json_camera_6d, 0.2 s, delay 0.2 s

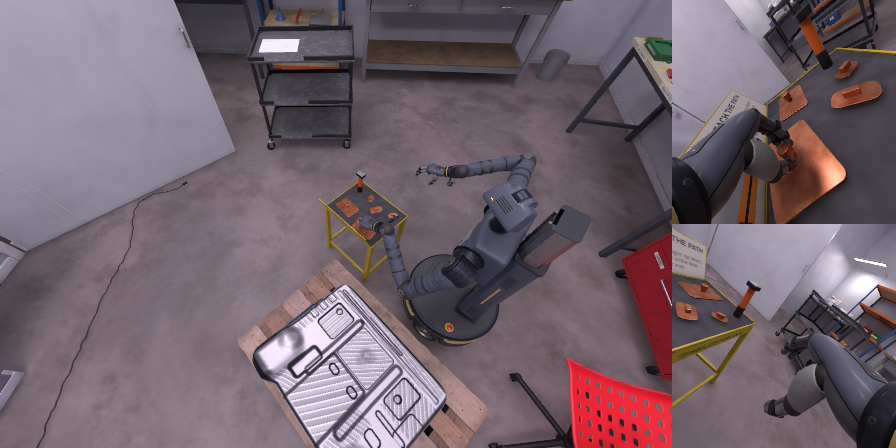R 520 -268 1660, -34 34 87, -78 -62 -6, 78, tips 15 0 124, 23 93 126, 6 93 125, -10 40 66, -22 39 60. L 167 11 1609, -18 34 92, 64 75 -15, 15, tips 15 -29 124, 23 -59 125, 6 -58 125, -9 -40 59, -21 -40 53. Base. Camera 1902, -2 -55 -84
{"right": {"position": [0.520, -0.268, 1.660], "rotation": [-0.518, 0.706, -0.483, -0.783, -0.619, -0.064], "gripper": 0.078, "thumb": [0.015, 0.000, 0.124], "index": [0.023, 0.093, 0.126], "middle": [0.006, 0.093, 0.125], "ring": [-0.010, 0.040, 0.066], "little": [-0.022, 0.039, 0.060]}, "left": {"position": [0.167, 0.011, 1.609], "rotation": [0.743, -0.567, 0.355, 0.645, 0.749, -0.154], "gripper": 0.015, "thumb": [0.015, -0.029, 0.124], "index": [0.023, -0.059, 0.125], "middle": [0.006, -0.058, 0.125], "ring": [-0.009, -0.040, 0.059], "little": [-0.021, -0.040, 0.053]}, "base": [0.000, 0.000, 0.000]}

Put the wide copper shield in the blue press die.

{"right": {"position": [0.521, -0.268, 1.659], "rotation": [-0.518, 0.706, -0.483, -0.782, -0.619, -0.065], "gripper": 0.078, "thumb": [0.015, 0.001, 0.124], "index": [0.023, 0.093, 0.125], "middle": [0.006, 0.093, 0.125], "ring": [-0.010, 0.040, 0.067], "little": [-0.021, 0.039, 0.060]}, "left": {"position": [0.169, -0.032, 1.542], "rotation": [0.703, -0.600, 0.382, 0.678, 0.728, -0.105], "gripper": 0.000, "thumb": [0.016, -0.050, 0.117], "index": [0.021, -0.048, 0.121], "middle": [0.006, -0.049, 0.121], "ring": [-0.011, -0.042, 0.057], "little": [-0.021, -0.041, 0.052]}, "base": [0.000, 0.000, 0.000]}
